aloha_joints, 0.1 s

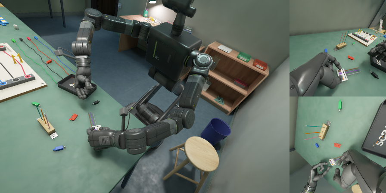R joints 104 37 -100 88 -72 40 -46, 616 -19 115, 17 97 -19, 27 -24 -93, 2, tips 17 35 106, 18 60 108, 6 44 74, -10 40 66, -21 39 60. L joints 66 21 -29 57 83 -73 5, 653 107 39, -33 -67 -67, -92 39 6, 5, tips 12 -28 123, 23 -58 124, 5 -37 71, -9 -35 64, -20 -35 59. Torso joints 177. Base. Camera 859 400 597, -65 -37 -66, -66 71 24
[1.153, 0.365, -0.507, 0.987, 1.455, -1.281, 0.087, 0.05, 0.012, -0.028, 0.123, 0.023, -0.058, 0.124, 0.005, -0.037, 0.071, -0.009, -0.035, 0.064, -0.020, -0.035, 0.059, 1.820, 0.638, -1.748, 1.542, -1.256, 0.699, -0.804, 0.02, 0.017, 0.035, 0.106, 0.018, 0.060, 0.108, 0.006, 0.044, 0.074, -0.010, 0.040, 0.066, -0.021, 0.039, 0.060, 0.177, 0.000, 0.000, 0.000]

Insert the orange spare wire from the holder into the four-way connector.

[1.153, 0.365, -0.508, 0.985, 1.456, -1.280, 0.085, 0.05, 0.013, -0.028, 0.123, 0.022, -0.058, 0.124, 0.005, -0.036, 0.071, -0.009, -0.035, 0.064, -0.020, -0.035, 0.059, 1.824, 0.591, -1.809, 1.474, -1.044, 0.551, -0.458, 0.02, 0.017, 0.034, 0.106, 0.019, 0.059, 0.108, 0.006, 0.044, 0.074, -0.010, 0.041, 0.066, -0.021, 0.039, 0.059, 0.177, 0.000, 0.000, 0.000]
